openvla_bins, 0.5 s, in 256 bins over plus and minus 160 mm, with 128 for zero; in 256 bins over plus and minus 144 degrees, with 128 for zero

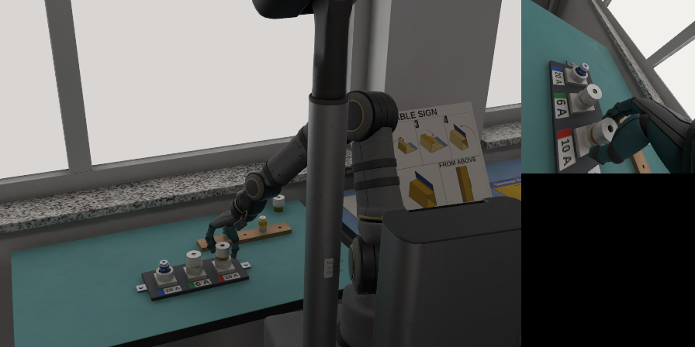R -86 181 1415, 2 92 39, -84 -20 51, 41, tips 13 12 105, 20 66 105, 5 66 105. Base. Camera 792, -1 -92 -40

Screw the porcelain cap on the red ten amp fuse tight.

127 127 127 128 86 110 130 128 128 128 128 128 128 128 128 128 128 128 128
